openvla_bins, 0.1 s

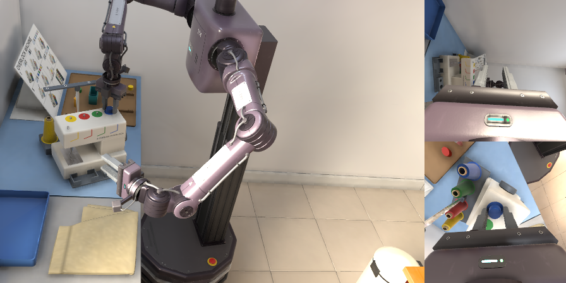R -407 -132 1774, -19 77 61, 90 38 -20, 35. L -312 64 1311, -77 -50 41, 18 -78 -60, 32. Base. Camera 1282, 18 -77 -61

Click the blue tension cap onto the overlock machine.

129 123 125 128 128 128 80 128 128 128 128 128 128 75 128 128 128
